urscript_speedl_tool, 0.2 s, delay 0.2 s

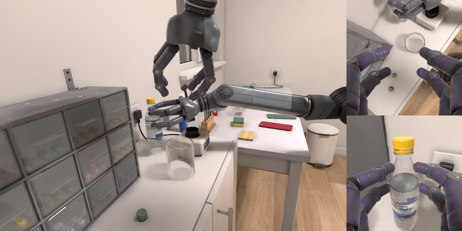R -93 236 718, -98 14 -12, -12 0 99, 32, tips 22 -25 175, 22 26 175, -22 36 175, -22 -36 175. L 8 92 496, -26 89 38, 97 24 11, 53, tips 22 36 176, 22 -36 176, -22 -35 176, -22 35 176. Camera 390, -2 32 95, 100 7 0

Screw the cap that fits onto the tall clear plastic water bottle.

speedl(in_tool([-0.012, 0.014, 0.001, 0.00, 0.00, 0.00]), a=5) # right
rq_move(226) # right
set_thumb([0.000, 0.000, 0.000]) # right
set_index([0.000, 0.000, 0.000]) # right
set_middle([0.000, 0.000, 0.000]) # right
set_ring([0.000, 0.000, 0.000]) # right
speedl(in_tool([0.001, 0.000, 0.000, 0.02, 0.01, -0.01]), a=5) # left
rq_move(167) # left
set_thumb([0.000, 0.000, 0.000]) # left
set_index([0.000, 0.000, 0.000]) # left
set_middle([0.000, 0.000, 0.000]) # left
set_ring([0.000, 0.000, 0.000]) # left
